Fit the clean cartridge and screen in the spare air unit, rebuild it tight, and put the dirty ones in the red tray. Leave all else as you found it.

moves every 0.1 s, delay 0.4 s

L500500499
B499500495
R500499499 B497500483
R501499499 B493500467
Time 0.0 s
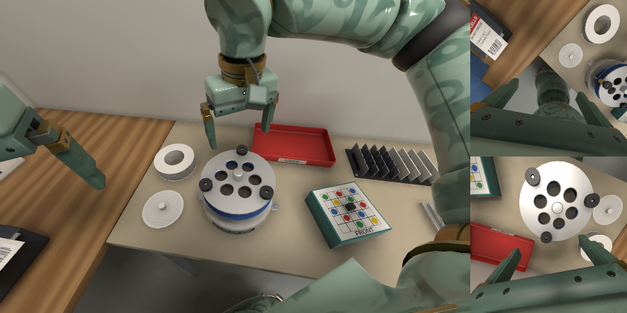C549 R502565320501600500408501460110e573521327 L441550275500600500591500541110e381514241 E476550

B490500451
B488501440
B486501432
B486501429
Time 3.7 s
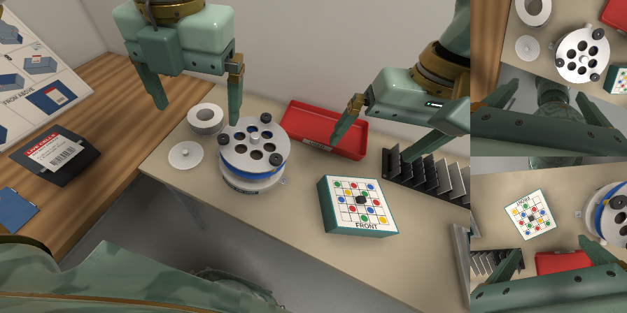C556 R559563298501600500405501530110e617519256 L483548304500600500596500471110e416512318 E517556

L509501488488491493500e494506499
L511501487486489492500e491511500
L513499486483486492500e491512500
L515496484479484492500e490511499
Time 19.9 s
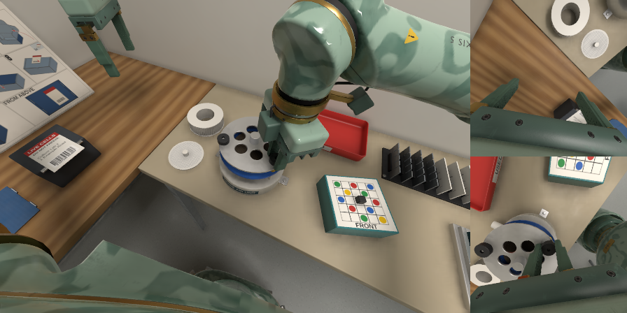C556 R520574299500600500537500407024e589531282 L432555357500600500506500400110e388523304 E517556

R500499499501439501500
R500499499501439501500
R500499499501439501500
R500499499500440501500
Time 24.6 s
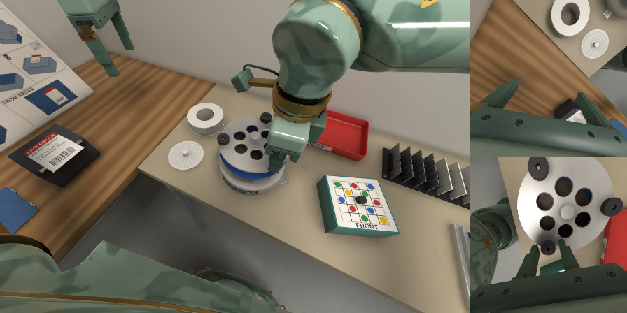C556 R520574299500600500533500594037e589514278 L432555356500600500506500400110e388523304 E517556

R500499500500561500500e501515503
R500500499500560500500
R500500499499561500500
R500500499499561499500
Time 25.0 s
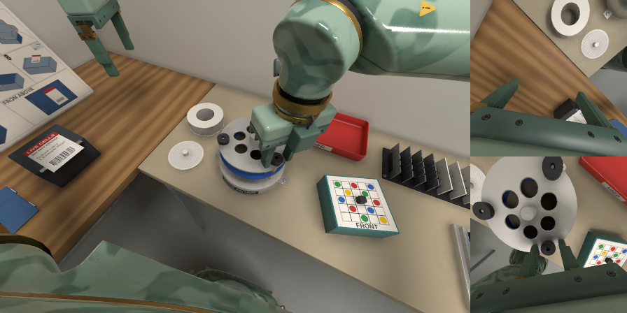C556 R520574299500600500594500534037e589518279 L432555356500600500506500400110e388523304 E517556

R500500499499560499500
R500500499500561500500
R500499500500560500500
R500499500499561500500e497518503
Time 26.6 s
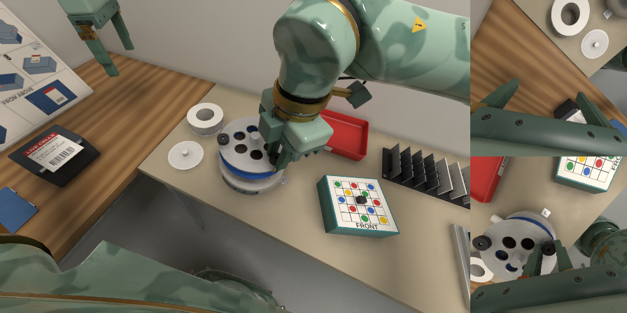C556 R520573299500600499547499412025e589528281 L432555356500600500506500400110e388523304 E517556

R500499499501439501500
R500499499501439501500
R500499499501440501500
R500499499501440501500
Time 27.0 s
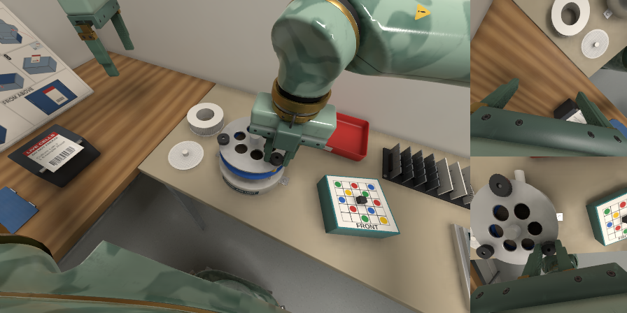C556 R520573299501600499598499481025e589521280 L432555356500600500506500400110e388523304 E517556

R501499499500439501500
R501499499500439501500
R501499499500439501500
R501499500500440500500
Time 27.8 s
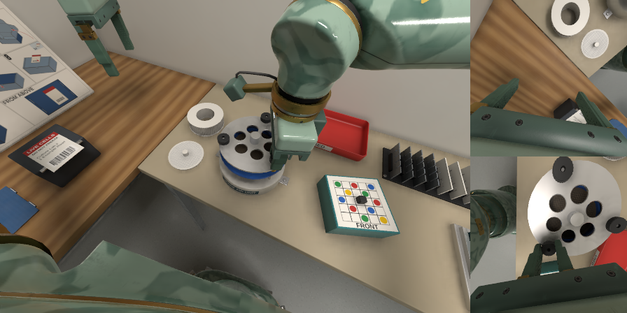C556 R519573298500600500497500600025e588512278 L432555356500600500506500400110e388523304 E517556

R501499501501439500500
R501499501501439501500
R500499501501438501500
R500499501501447501512
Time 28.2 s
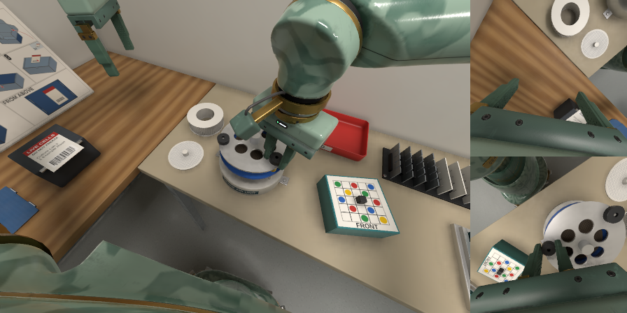C556 R520573298500600500420501560025e588509277 L432555356500600500506500400110e388523304 E517556

R500499501501489501500
R500499501501534501500
R500500500500556500500
R500500499500560500500e501509503
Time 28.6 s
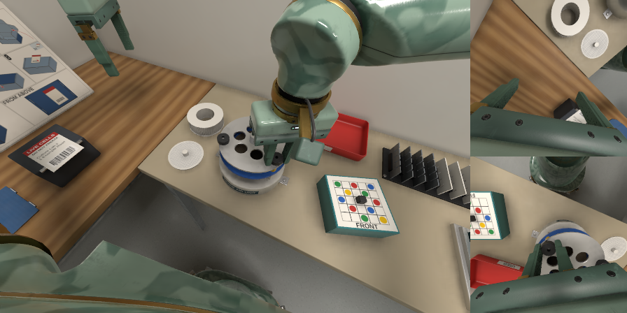C556 R520573298501600499401500486025e587506276 L432555356500600500506500400110e388523304 E517556

R500499499500561500500
R500499499500561500500
R500500499499561500500
R500500500500561500500
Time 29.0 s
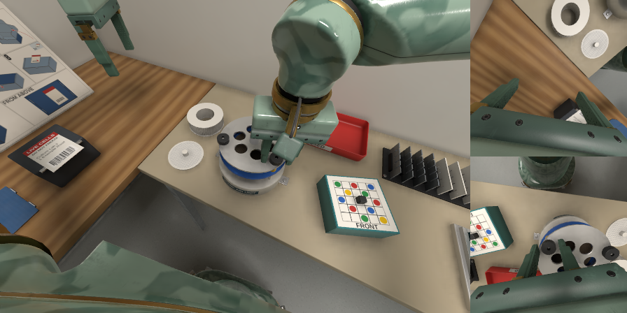C556 R520573299500600500401500511037e587507276 L432555356500600500506500400110e388523304 E517556

R500500500500560500500
R500499499500560500500
R500499499500560500500
R500500500500560500500
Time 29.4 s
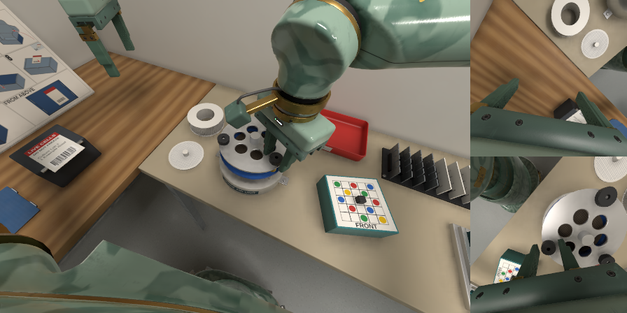C556 R520574299500600500447500585037e588511278 L432555357500600500506500400110e388523305 E517556

R500500499500561500500e502512503
R500500499500561500500
R500499499499561500500
R500499499499561500500
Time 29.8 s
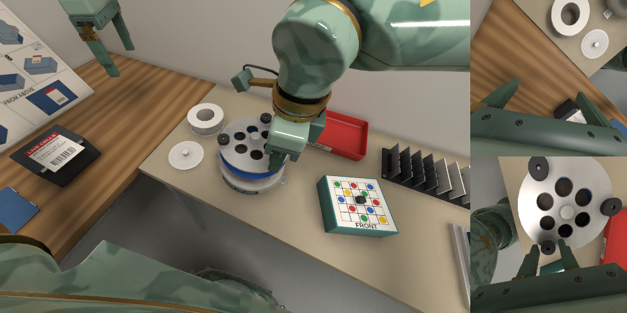C556 R520574299500600500543500590037e589513278 L432555357500600500506500400110e388523304 E517556

R500500499500560500500
R500500500500561499500
R500500500500560500500e500515503
R500500499500560500500
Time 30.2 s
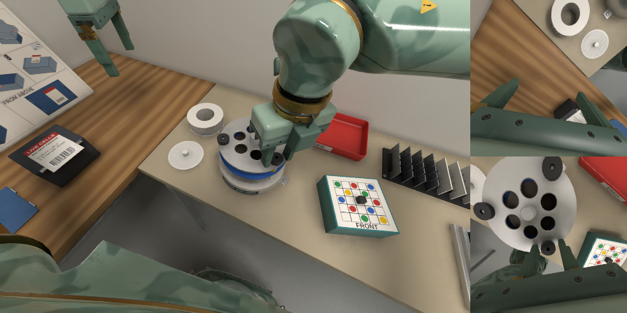C556 R520573299500600500594500533037e589518279 L432555356500600500506500400110e388523304 E517556

R500500499499560500500
R500499499499561500500
R500499500499561500500
R500500500499560499500
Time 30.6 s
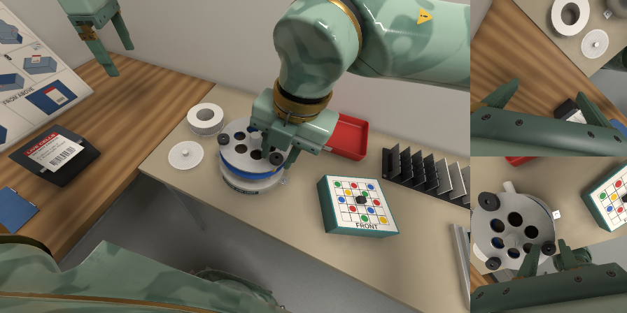C556 R520573299500600500585500447037e590523280 L432555357500600500506500400110e388523304 E517556

R500500499500560499500e496518503
R500500499500557500500
R500500499500536500500
R500500500500514500500
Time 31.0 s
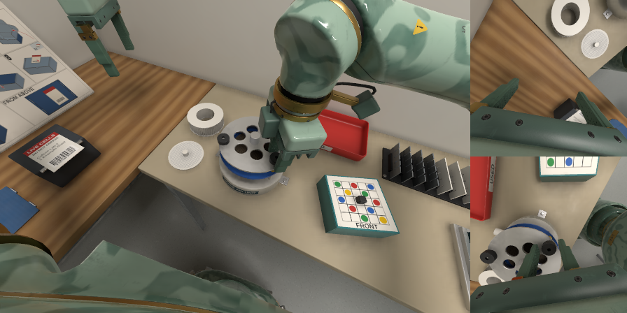C556 R520573299499600500501500400037e589529281 L432555357500600500506500400110e388523304 E517556

R500499500500502500500
R500499499
R500499499500495500473
R500500499500475500500
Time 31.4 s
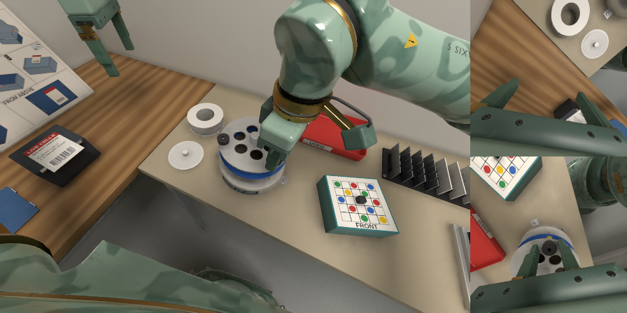C556 R520574299500600500440500420037e588536282 L432555357500600500506500400110e388523304 E517556

R500500500500453500500
R500500501501441500500
R500500500501438500500
R500500500501438500500
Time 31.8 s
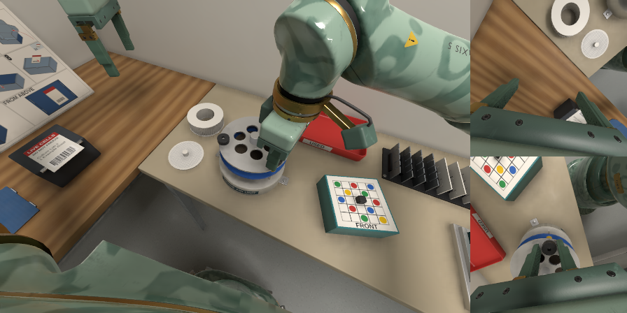C556 R520573298500600500445500417025e588535282 L432555357500600500506500400110e388523304 E517556

R500500500501440500500
R500500500501440501500
R500500499501439501500
R500499499501439501500
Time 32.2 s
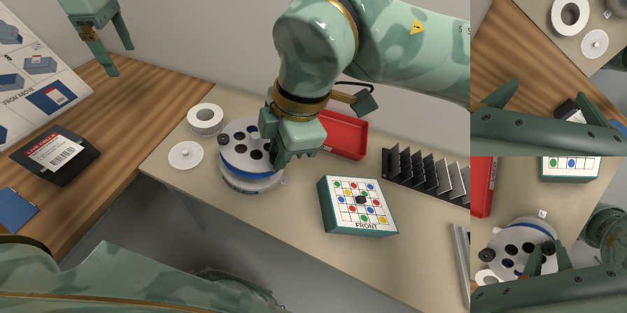C556 R520573299500600499516499401024e589529281 L432555357500600500506500400110e388523305 E517556

R500499499501440501500
R500499499501440501500
R500499499501439501500
R500499499501438501500
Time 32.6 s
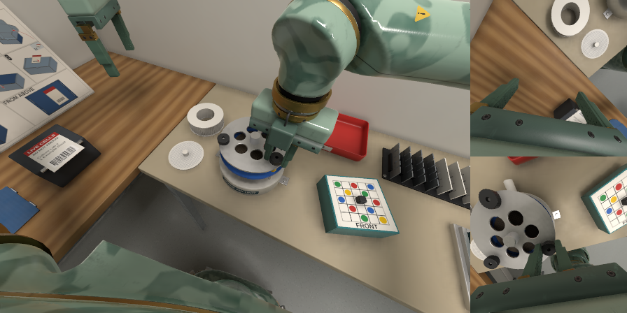C556 R520573299500600499587499450024e589522280 L432555357500600500506500400110e388523304 E517556

R500499499501438501500
R501499499501439500500
R501499499501440500500
R501499499500440500500
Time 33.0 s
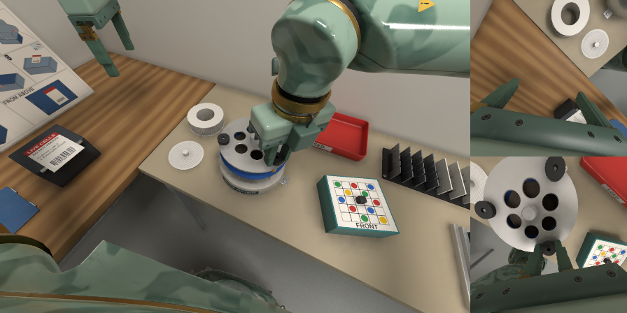C556 R520573299500600500593500536024e589517279 L432555357500600500506500400110e388523304 E517556

R501499500501440500500
R501499500501439500500
R501499500501439500500
R501499500501439500500
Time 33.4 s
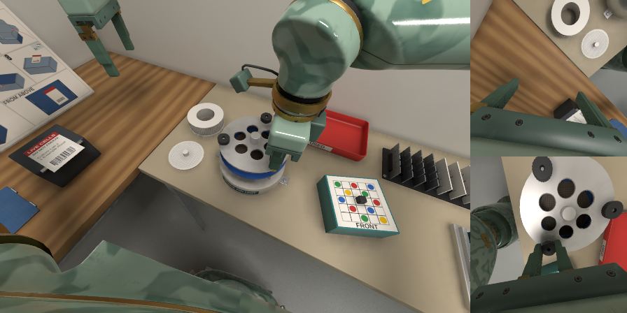C556 R520573299500600500530500596024e589513278 L432555357500600500506500400110e388523304 E517556

R501499500501439501500
R501499501501438501500
R500499501501438501500
R500499501501439501500
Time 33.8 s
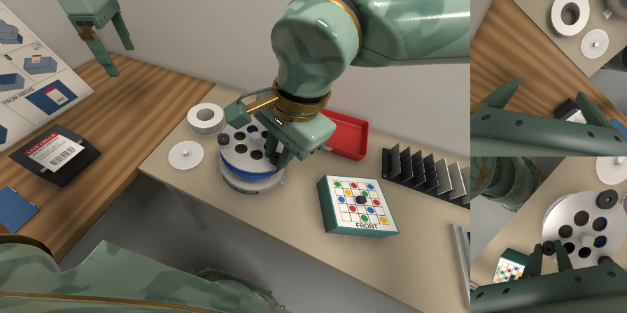C556 R520573298500600499436501577024e588509277 L432555357500600500506500400110e388523304 E517556

R500499501501448501513
R500499501501488501500
R500500500500530501500
R500500499500553500500
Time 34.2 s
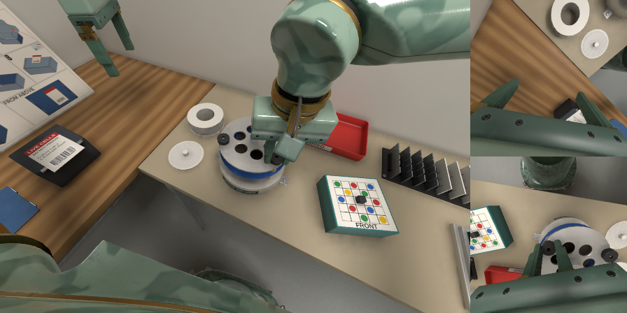C556 R520573298501600499400501497024e587507276 L432555357500600500506500400110e388523305 E517556

R500499499500557500500
R500499500500558500500e503508502
R500500500500557500500
R500500499500556500500
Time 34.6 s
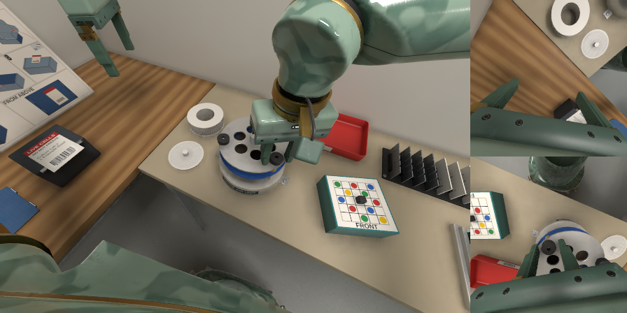C556 R520573299500600500401500487037e587506276 L432555357500600500506500400110e388523304 E517556

R500499499500556500500
R500499499500557500500
R500500499499558500500
R500500499499557500500
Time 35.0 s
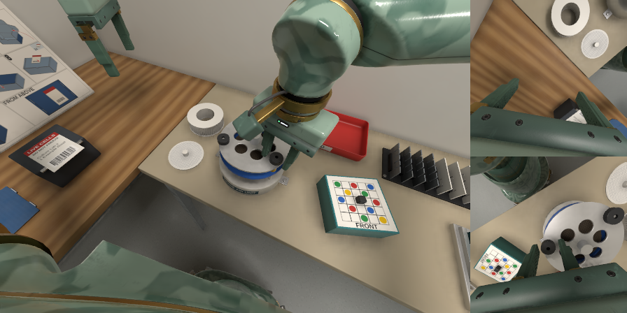C556 R520573299500600500424500565037e588509277 L432555357500600500506500400110e388523304 E517556

R500500500500557500500
R500499500500557500500e501511503
R500499499500557500500
R500500499500557500500
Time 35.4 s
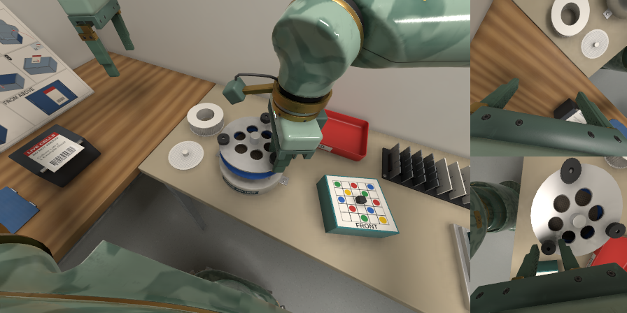C556 R520573299500600500508500600037e589511278 L432555357500600500506500400110e388523304 E517556

R500500499500556500500
R500500499499557500500
R500499500499557500500
R500500500499557499500
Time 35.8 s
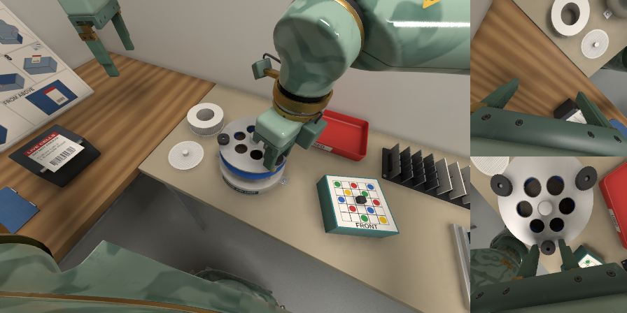C556 R520573299500600500580500560037e589516279 L432555357500600500506500400110e388523304 E517556

R500500499500557499500
R500500499500557500500e500515503
R500499499500557500500
R500500500499557500500
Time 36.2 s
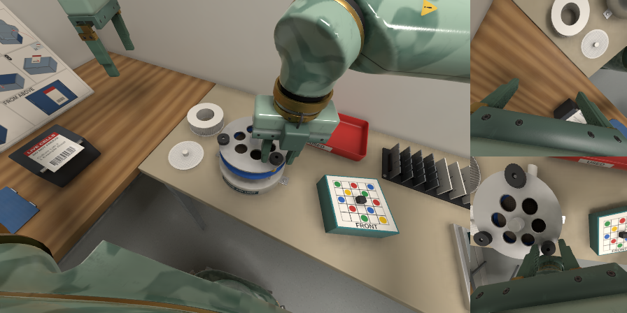C556 R520573299500600500598500481037e590519279 L432555357500600500506500400110e388523304 E517556

R500500500499549500472
R500499499500510500500
R500499500501468500500
R499499500501447500500
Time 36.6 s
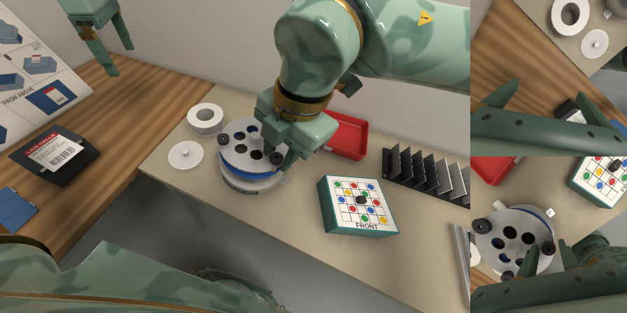C556 R520573299500600500551500414037e589525281 L432555356500600500506500400110e388523304 E517556

R500499499501443500500
R500499499501443500500
R500499499501442500500
R500499499501443501500
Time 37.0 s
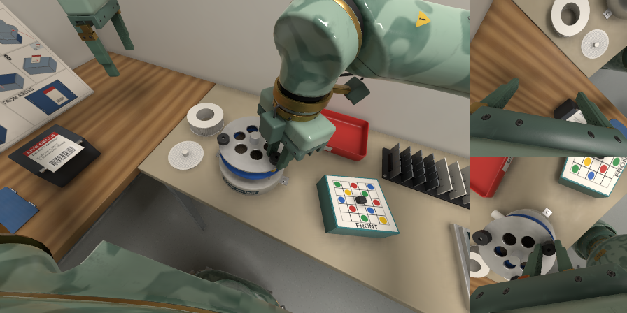C556 R520573299500600499554500416024e589526281 L432555356500600500506500400110e388523304 E517556

R500499499501443501500
R500499499501443501500
R500499499501443501500
R501499499501443500500
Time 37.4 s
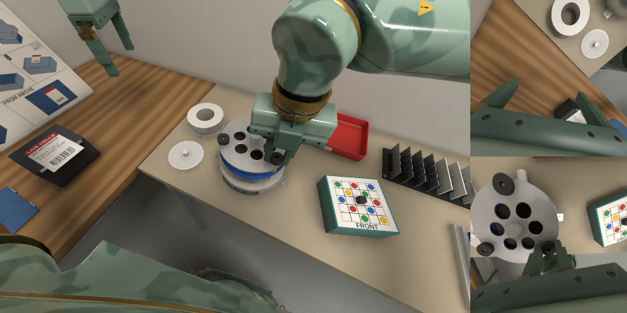C556 R520573299500600499596499474024e589520280 L432555356500600500506500400110e388523304 E517556

R501499499500443500500
R501499499500444500500
R501499499501444500500
R501499500501443500500
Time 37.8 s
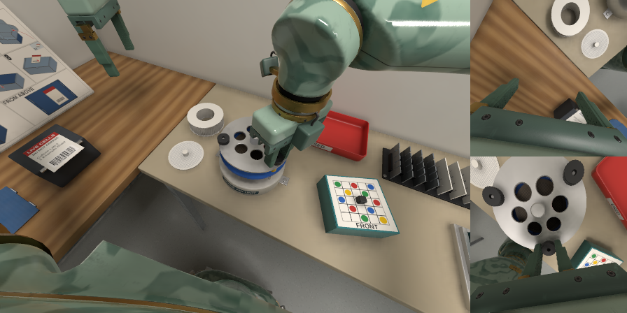C556 R520573299500600500578500563024e589515279 L432555356500600500506500400110e388523304 E517556

R501499500501442500500
R501499500501444500500
R501499500501444500500
R501499500500443500500
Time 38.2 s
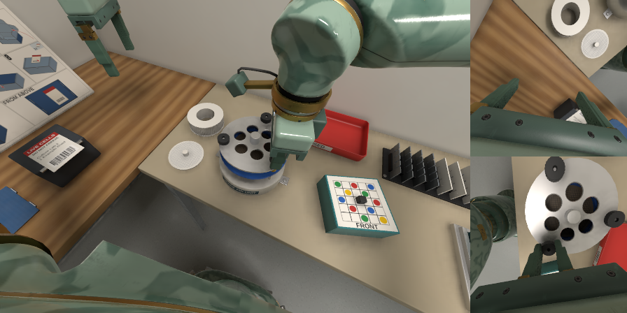C556 R520573299500600500505500600024e588512278 L432555356500600500506500400110e388523304 E517556

R501498500500443500500
R500497500501443500500
R500497501501443500500
R500497500501443500500
